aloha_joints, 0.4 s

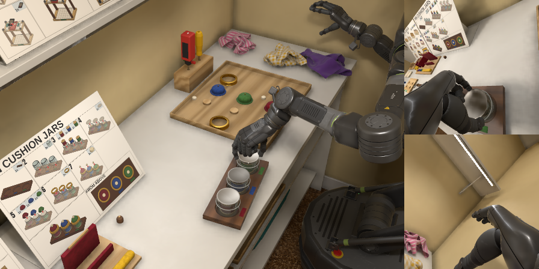R joints -20 10 16 141 2 -18 4, 410 -321 183, 89 -22 -41, 43 9 90, 96, tips 15 -12 123, 21 106 124, 4 106 125, -13 107 122, -28 104 102. L joints 91 90 -103 124 -138 69 -96, 397 453 72, 2 1 -100, -80 -60 -2, 40, tips 15 -9 124, 15 -84 125, 6 -43 70, -10 -41 62, -22 -40 56. Torso joints 263. Base. Camera 43 1491 1025, 34 -70 -63, -90 -44 0
[1.597, 1.566, -1.806, 2.158, -2.412, 1.197, -1.675, 0.42, 0.015, -0.009, 0.124, 0.015, -0.084, 0.125, 0.006, -0.043, 0.070, -0.010, -0.041, 0.062, -0.022, -0.040, 0.056, -0.343, 0.177, 0.280, 2.464, 0.027, -0.312, 0.068, 1.00, 0.015, -0.012, 0.123, 0.021, 0.106, 0.124, 0.004, 0.106, 0.125, -0.013, 0.107, 0.122, -0.028, 0.104, 0.102, 0.263, 0.000, 0.000, 0.000]

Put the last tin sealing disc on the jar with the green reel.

[1.597, 1.570, -1.802, 2.154, -2.407, 1.195, -1.683, 0.27, 0.015, -0.012, 0.124, 0.015, -0.081, 0.125, 0.006, -0.043, 0.069, -0.011, -0.041, 0.062, -0.021, -0.040, 0.056, -0.342, 0.177, 0.280, 2.464, 0.027, -0.312, 0.068, 1.00, 0.015, -0.012, 0.123, 0.021, 0.106, 0.124, 0.004, 0.106, 0.125, -0.013, 0.107, 0.122, -0.028, 0.104, 0.102, 0.263, 0.000, 0.000, 0.000]
